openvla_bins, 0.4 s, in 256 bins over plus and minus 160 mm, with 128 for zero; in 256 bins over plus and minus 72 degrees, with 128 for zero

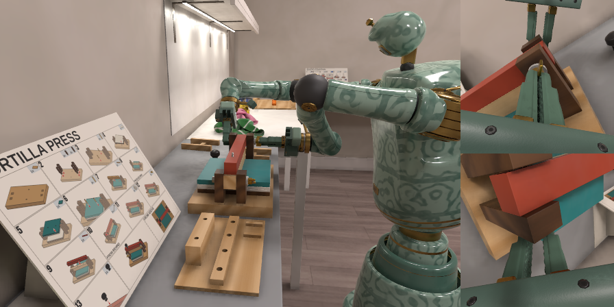R -14 -45 1110, -8 92 -39, -10 -40 -91, 14. L 109 -40 1094, -99 -3 12, 9 51 85, 3. Base. Camera 397, -1 -96 -29

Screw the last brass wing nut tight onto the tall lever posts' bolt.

128 128 128 128 128 128 0 131 128 127 105 128 132 0 128 128 128
